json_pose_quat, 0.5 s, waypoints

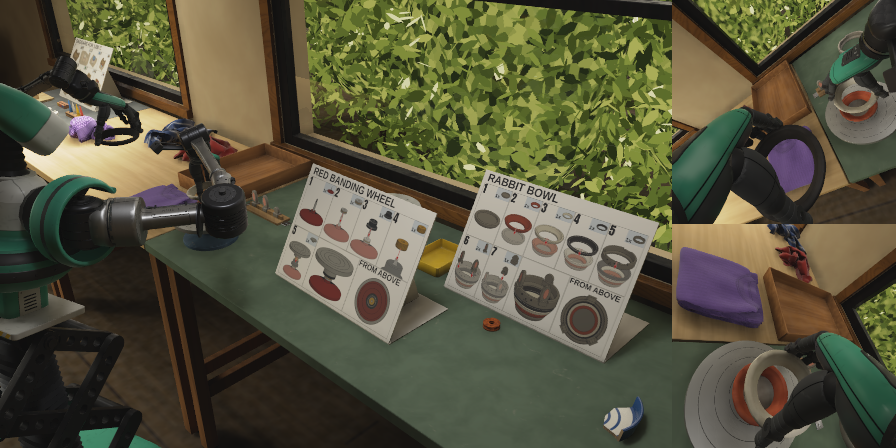R 535 -127 956, 3 1 -100, 81 59 3, 96, tips 15 -12 123, 21 106 124, 4 105 125, -13 103 122, -28 100 104. L 435 48 1124, 1 1 -100, -98 22 -1, 96, tips 13 17 121, 21 -108 123, 4 -108 124, -13 -105 122, -27 -98 106. Base. Camera -758 -1364 1713, 76 47 -45, 50 -86 -6
{"right": {"position": [0.535, -0.127, 0.956], "rotation": [0.010, 0.455, 0.890, 0.012], "gripper": 0.096, "thumb": [0.015, -0.012, 0.123], "index": [0.021, 0.106, 0.124], "middle": [0.004, 0.105, 0.125], "ring": [-0.013, 0.103, 0.122], "little": [-0.028, 0.100, 0.104]}, "left": {"position": [0.435, 0.048, 1.124], "rotation": [0.006, -0.626, 0.780, -0.001], "gripper": 0.096, "thumb": [0.013, 0.017, 0.121], "index": [0.021, -0.108, 0.123], "middle": [0.004, -0.108, 0.124], "ring": [-0.013, -0.105, 0.122], "little": [-0.027, -0.098, 0.106]}, "base": [0.000, 0.000, 0.000]}

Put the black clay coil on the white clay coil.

{"right": {"position": [0.535, -0.127, 0.941], "rotation": [0.010, 0.451, 0.892, 0.012], "gripper": 0.088, "thumb": [0.014, 0.010, 0.128], "index": [0.020, 0.094, 0.128], "middle": [0.005, 0.100, 0.126], "ring": [-0.013, 0.099, 0.123], "little": [-0.028, 0.101, 0.104]}, "left": {"position": [0.435, 0.047, 1.124], "gripper": 0.095, "thumb": [0.012, -0.003, 0.124], "index": [0.020, -0.099, 0.126], "middle": [0.004, -0.100, 0.126], "ring": [-0.012, -0.099, 0.124]}}
